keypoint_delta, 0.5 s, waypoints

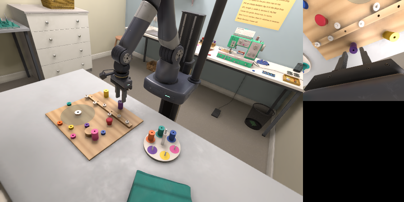R -92 470 649, 0 100 1, -71 0 71, 40. Base. Camera 546, 8 58 81, 99 -14 0

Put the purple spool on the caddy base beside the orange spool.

R500530500 B500500500
